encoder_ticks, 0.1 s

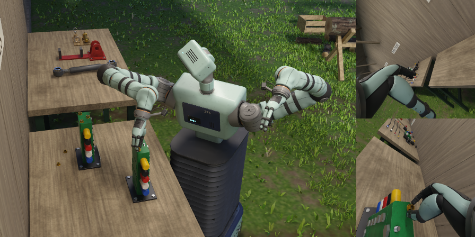R joints 129 61 -84 107 109 -92 97, 565 -82 236, 1 -2 -100, 99 11 1, 8, tips 12 25 105, 15 54 105, 5 38 59. L joints 81 136 -24 118 136 -73 49, 421 363 399, 33 0 -94, -94 0 -33, 81, tips 13 11 103, 20 -88 105, 5 -90 105. Torso joints 121. Base. Camera 1702 627 1157, -78 -37 -51, -45 89 4
3518,2747,1095,3265,3294,1006,3153,8,12,25,105,15,54,105,5,38,59,2969,3600,1775,3389,3595,1213,2610,81,13,11,103,20,-88,105,5,-90,105,121,0,0,2048

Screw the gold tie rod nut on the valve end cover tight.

3518,2747,1095,3265,3294,1005,3153,2,2,30,105,24,49,105,5,38,59,2969,3600,1774,3389,3595,1213,2610,81,13,11,103,20,-89,104,5,-90,105,121,0,0,2048
